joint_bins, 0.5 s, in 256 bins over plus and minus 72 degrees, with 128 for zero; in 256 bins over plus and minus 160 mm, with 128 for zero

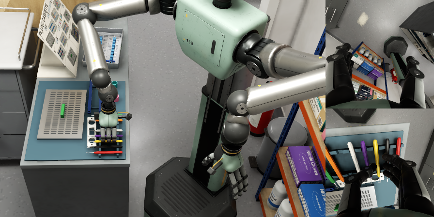R joints 77 39 -107 107 -62 -19 103, 462 -150 65, 8 9 -99, 62 78 12, 13, tips 0 -16 145, 23 15 146, 0 15 147, -23 14 146. L joints -19 123 19 121 -70 25 -133, 422 400 350, 0 0 -100, 0 -100 0, 126, tips 0 76 145, 23 -74 147, 0 -74 147, -23 -74 147. Torso joints 916. Base. Camera 1143 795 1487, -50 -47 -73, -74 67 6

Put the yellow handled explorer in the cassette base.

128 128 128 128 128 128 128 26 128 128 128 128 128 128 128 128 128 128 128 128 128 128 128 128 128 128 128 255 128 128 128 128 128 128 128 128 128 128 128 128 128 128 128 128
